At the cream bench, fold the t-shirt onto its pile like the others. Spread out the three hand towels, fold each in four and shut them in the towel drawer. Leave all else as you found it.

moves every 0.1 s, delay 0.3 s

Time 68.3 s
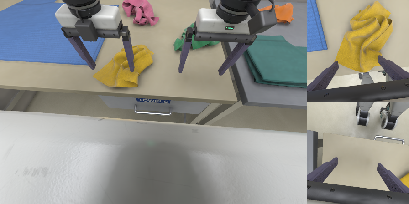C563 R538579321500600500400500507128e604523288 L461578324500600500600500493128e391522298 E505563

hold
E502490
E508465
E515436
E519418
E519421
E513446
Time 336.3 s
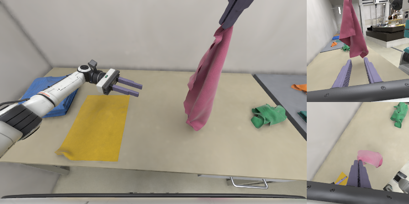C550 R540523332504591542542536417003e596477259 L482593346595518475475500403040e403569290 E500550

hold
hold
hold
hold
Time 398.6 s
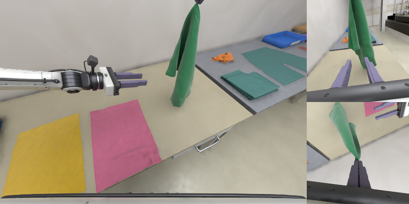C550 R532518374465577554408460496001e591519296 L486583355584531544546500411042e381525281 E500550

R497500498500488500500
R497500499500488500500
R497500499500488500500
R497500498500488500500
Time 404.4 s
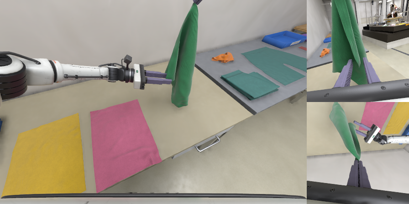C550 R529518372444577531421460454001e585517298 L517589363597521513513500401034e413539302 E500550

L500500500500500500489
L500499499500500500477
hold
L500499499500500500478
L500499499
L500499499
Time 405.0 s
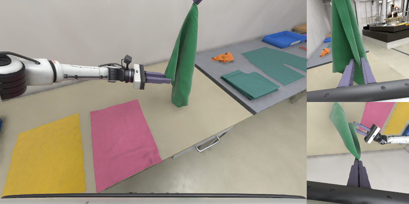C550 R529518372444577531421460454001e585517298 L517589363597521513514500401011e412538302 E500550

hold
hold
hold
hold
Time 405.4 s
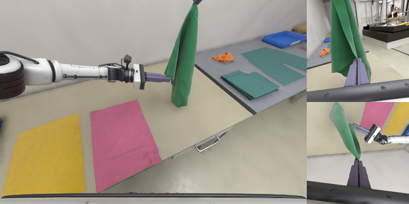C550 R529518372444577531421460454001e585517298 L517589363597521513513500401002e412538302 E500550

hold
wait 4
R501500503501501500500 L492495499503495503500
R503500506503502500500 L484491499506490506500
R503500506503503500500 L480487499508489507500
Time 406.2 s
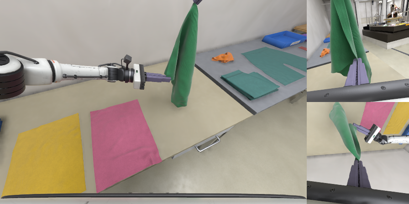C550 R529518372444577531421460454001e585517298 L517589363597521513513500401002e412538302 E500550

R503500507503503500500 L482488499508489507500
R504500509503503500500 L483488500507489507500
R504500509503503500500 L483487501507489507500
R503499508504503500500 L484487502507489507500
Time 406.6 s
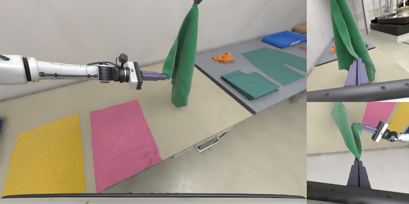C550 R530518375445575537419462456001e587518298 L509584362591528531529513405002e399532296 E500550

R503500509504503500500 L485487502508489507500
R504500510503503500500 L486486503508489507500
R504500510503503500500 L487486504507489507500
R504500510503503500500 L488485505506489509500
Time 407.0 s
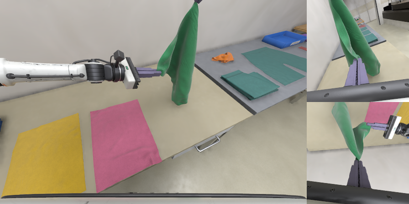C550 R532518379447573544416465458001e588519298 L501578363579533552544529415002e389533289 E500550

R505501511503503500500 L489484505505490511500e501488500
R506500512504503501500 L489483506504491512500e505479502
R506500512504504500500 L490483506504492512500
R506500513504504500500 L491482506503492513500
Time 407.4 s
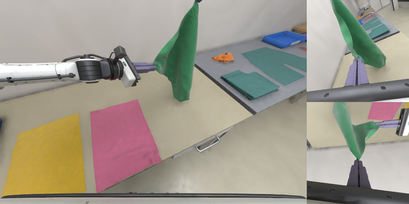C550 R534518383449571549415466460001e588520298 L497571365566537565551541424002e387532287 E500550

R505500513504503500500 L490480507503492513500
R506501514503503500500 L490481507503492513500
R506501515503503500500 L491481507504492512500
R505501514504503500500e498504502 L491481508504492512500
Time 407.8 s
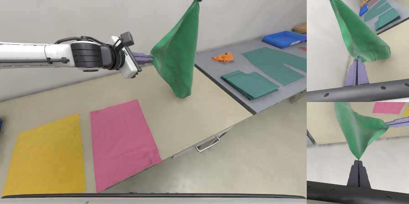C550 R536519389451568555413468463001e589521298 L492563367550545574550555433002e391520288 E500550

R504502514504504500500e498506502 L491480509504492513500
R504502514504504500500 L492481509504491513500
R503501514504503500500 L492482509503491513500e525475502
R502502513503503500500 L492483510501491512500
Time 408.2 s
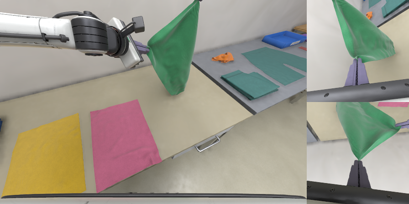C550 R539519396455564562411470466001e588522299 L488553371529548583545570444002e398509289 E500550

R501503513503504501500 L492483510499491512500
R500505514504504501500 L492484511498491512500
R500507514504503500500 L492484511498491512500
R500508514504503500500 L492485512498491512500
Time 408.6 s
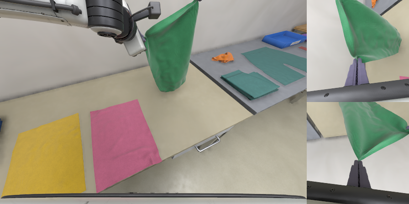C550 R539520402457561567410471469001e587523299 L484547375510551585539577449002e409499290 E500550

R499509514504503500500 L492485512498490512500
R499510514503503500500 L492486512497490512500
R498512514503503500500 L493485513498491512500
R498512514504504500500 L493486514498491512500
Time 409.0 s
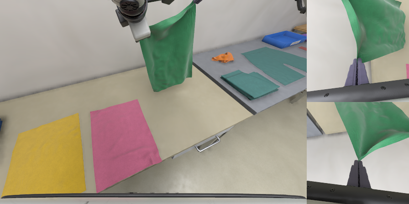C550 R539524408461557572408473472001e586527300 L481540380488554583531582451002e422494291 E500550

R497511513504503500500 L493487513498491511500
R499507508502502500500 L496492507499495507500
hold
L499500500
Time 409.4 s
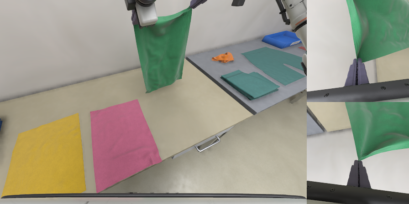C550 R538529414464553577407474475001e585530301 L478534386467554577523584451002e437494293 E500550

R499499500
hold
R500500500
hold
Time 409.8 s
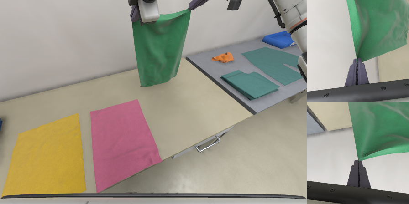C550 R538529415465553577407474475001e584530301 L477533387465553577522585452002e438494293 E500550

hold
hold
hold
hold
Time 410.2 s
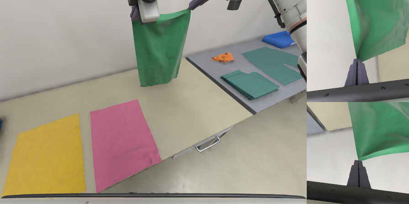C550 R538529415465553577407474475001e584530301 L477533387465553577522585452002e438494293 E500550

hold
hold
hold
hold
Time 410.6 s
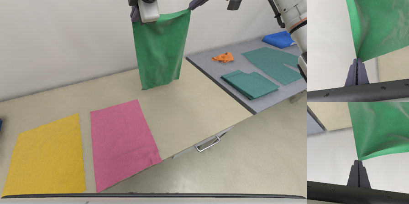C550 R538529415465553577407474475001e584530301 L477533387465553577522585452002e438494293 E500550

hold
hold
hold
hold
